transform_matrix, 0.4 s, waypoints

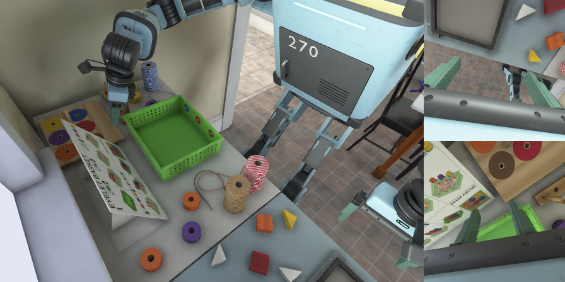R 558 -348 830, 28 -14 -95, -46 -89 -1, 50. L 358 332 867, 0 0 -100, 0 -100 0, 110. Base. Camera 726 223 1327, -48 -46 -75, -73 68 6
right matrix: 0.840 -0.463 0.282 0.558 -0.442 -0.886 -0.139 -0.348 0.314 -0.008 -0.949 0.830; gripper: 0.050
left matrix: 1.000 -0.001 0.000 0.358 -0.001 -1.000 -0.001 0.332 0.000 0.001 -1.000 0.867; gripper: 0.110
base: 0.000 0.000 0.000

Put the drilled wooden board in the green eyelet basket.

right matrix: 0.850 -0.443 0.285 0.664 -0.423 -0.896 -0.132 -0.466 0.314 -0.008 -0.949 0.805
left matrix: 1.000 0.000 0.000 0.358 0.000 -1.000 -0.001 0.332 0.000 0.001 -1.000 0.867
